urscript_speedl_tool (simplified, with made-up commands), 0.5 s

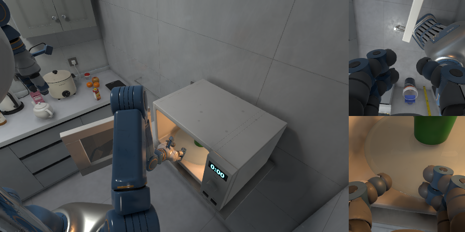R 21 737 606, 57 47 67, 72 9 -69, 36, tips 0 -31 116, 15 29 118, -11 27 117. L -421 313 504, 7 99 8, 78 0 -63, 23, tips 0 24 116, 15 -22 117, -15 -22 117. Camera 1866, 1 65 76, 100 -1 0

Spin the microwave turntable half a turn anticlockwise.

right: speedl(in_tool([0.075, 0.162, 0.015, -0.34, 0.04, 0.18]), a=5)
right: rq_move(165)
right: set_thumb([0.000, 0.000, 0.000])
right: set_index([0.000, 0.000, 0.000])
right: set_middle([-0.007, 0.004, 0.001])
left: speedl(in_tool([0.000, 0.000, 0.000, 0.00, 0.00, 0.00]), a=5)
left: rq_move(202)
left: set_thumb([0.000, 0.000, 0.000])
left: set_index([0.000, 0.000, 0.000])
left: set_middle([0.000, 0.000, 0.000])
